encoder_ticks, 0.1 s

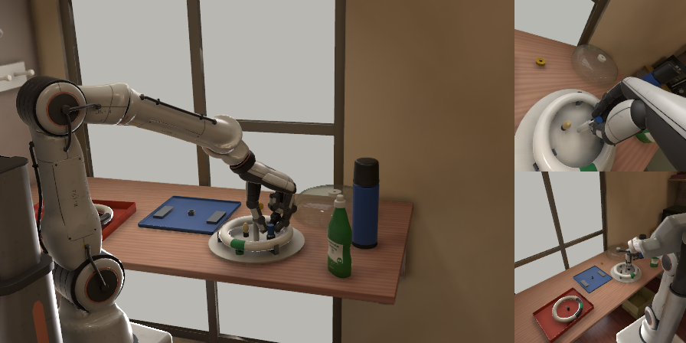R joints 21 -10 125 -28 36 20, 518 -193 823, -1 1 -100, 80 -60 -1, 10, tips 22 49 176, 34 79 178, 9 82 178, -15 61 80, -31 59 72. Torso joints 278. Base. Camera -749 -806 1433, 85 43 -31, 44 -90 -3
2289,1932,3473,1734,2454,2275,10,22,49,176,34,79,178,9,82,178,-15,61,80,-31,59,72,278,0,0,2048

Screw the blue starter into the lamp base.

2324,1933,3471,1885,2433,2053,13,22,48,176,34,79,178,9,83,178,-15,61,79,-31,59,72,278,0,0,2048
